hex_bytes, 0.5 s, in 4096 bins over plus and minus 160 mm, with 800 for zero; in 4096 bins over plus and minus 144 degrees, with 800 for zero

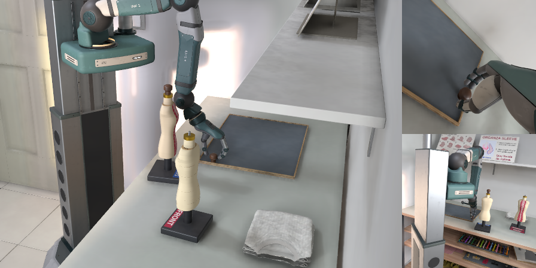R 72 824 1615, 1 100 0, 95 -1 -33, 39, tips 15 19 125, 24 74 125, 6 74 126. Base. Camera 861, 1 42 91, 100 -3 0

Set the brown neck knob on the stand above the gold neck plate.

80080180C800800800B637FF8497F97FF7C58038007B17FF800800800
